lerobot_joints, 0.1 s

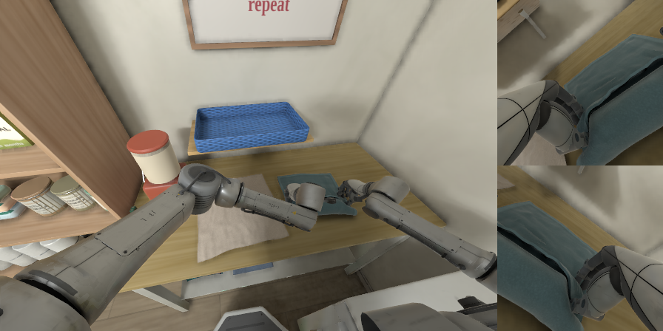R joints -5 64 -16 114 35 -51 39, 519 -500 41, 1 0 -100, 100 -5 1, 23, tips 15 30 134, 25 70 136, 7 70 135, -11 71 131. L joints 76 -7 -98 78 37 -80 112, 528 -270 42, 0 0 -100, -100 5 0, 21, tips 15 -31 134, 25 -68 136, 7 -69 135, -11 -69 132. Torso joints 830. Base. Camera 136 -15 674, 72 -9 -69, -13 -99 0
{"right_j1.pos": -5.3, "right_j2.pos": 63.8, "right_j3.pos": -15.9, "right_j4.pos": 113.8, "right_j5.pos": 34.7, "right_j6.pos": -51.4, "right_j7.pos": 38.8, "right_grip.pos": 23, "right_thumb_x.pos": 15.2, "right_thumb_y.pos": 30.4, "right_thumb_z.pos": 134.0, "right_index_x.pos": 24.8, "right_index_y.pos": 70.2, "right_index_z.pos": 135.5, "right_middle_x.pos": 6.7, "right_middle_y.pos": 69.9, "right_middle_z.pos": 135.1, "right_ring_x.pos": -11.3, "right_ring_y.pos": 70.6, "right_ring_z.pos": 131.5, "left_j1.pos": 76.0, "left_j2.pos": -6.6, "left_j3.pos": -97.7, "left_j4.pos": 78.4, "left_j5.pos": 36.6, "left_j6.pos": -79.7, "left_j7.pos": 112.2, "left_grip.pos": 20, "left_thumb_x.pos": 15.4, "left_thumb_y.pos": -31.2, "left_thumb_z.pos": 134.1, "left_index_x.pos": 24.6, "left_index_y.pos": -68.5, "left_index_z.pos": 135.6, "left_middle_x.pos": 6.6, "left_middle_y.pos": -68.9, "left_middle_z.pos": 135.2, "left_ring_x.pos": -11.1, "left_ring_y.pos": -69.1, "left_ring_z.pos": 131.7, "t1.pos": 830.4, "forward.pos": 0.0, "left.pos": 0.0, "turn_left.pos": 0.0}

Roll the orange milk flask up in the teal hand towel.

{"right_j1.pos": -5.4, "right_j2.pos": 62.6, "right_j3.pos": -14.1, "right_j4.pos": 112.8, "right_j5.pos": 34.6, "right_j6.pos": -48.3, "right_j7.pos": 39.0, "right_grip.pos": 28, "right_thumb_x.pos": 14.8, "right_thumb_y.pos": 28.3, "right_thumb_z.pos": 133.9, "right_index_x.pos": 24.8, "right_index_y.pos": 73.4, "right_index_z.pos": 135.6, "right_middle_x.pos": 6.7, "right_middle_y.pos": 73.4, "right_middle_z.pos": 135.2, "right_ring_x.pos": -11.3, "right_ring_y.pos": 74.2, "right_ring_z.pos": 131.5, "left_j1.pos": 75.7, "left_j2.pos": -4.8, "left_j3.pos": -97.0, "left_j4.pos": 78.5, "left_j5.pos": 35.4, "left_j6.pos": -76.1, "left_j7.pos": 110.9, "left_grip.pos": 20, "left_thumb_x.pos": 15.3, "left_thumb_y.pos": -31.8, "left_thumb_z.pos": 134.1, "left_index_x.pos": 24.6, "left_index_y.pos": -68.4, "left_index_z.pos": 135.6, "left_middle_x.pos": 6.7, "left_middle_y.pos": -68.9, "left_middle_z.pos": 135.5, "left_ring_x.pos": -11.1, "left_ring_y.pos": -68.7, "left_ring_z.pos": 131.7, "t1.pos": 830.6, "forward.pos": 0.0, "left.pos": 0.1, "turn_left.pos": 0.0}
